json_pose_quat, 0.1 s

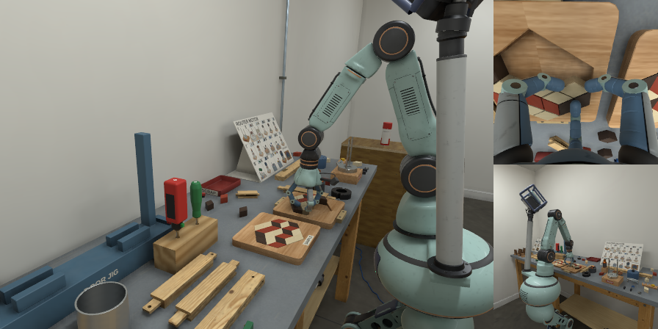R 296 19 36, 0 -1 -100, 51 86 -1, 35, tips 0 -27 133, 21 11 132, -22 12 132. Base. Camera 21 1004 487, 44 -85 -29, -89 -46 2
{"arm": {"position": [0.296, 0.019, 0.036], "rotation": [0.000, -0.263, -0.965, 0.005], "gripper": 0.035, "thumb": [0.000, -0.027, 0.133], "index": [0.021, 0.011, 0.132], "middle": [-0.022, 0.012, 0.132]}, "base": [0.000, 0.000, 0.000]}

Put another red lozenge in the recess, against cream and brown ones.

{"arm": {"position": [0.298, 0.019, 0.041], "gripper": 0.044, "thumb": [0.000, -0.031, 0.133], "index": [0.027, 0.015, 0.132], "middle": [-0.026, 0.015, 0.132]}}
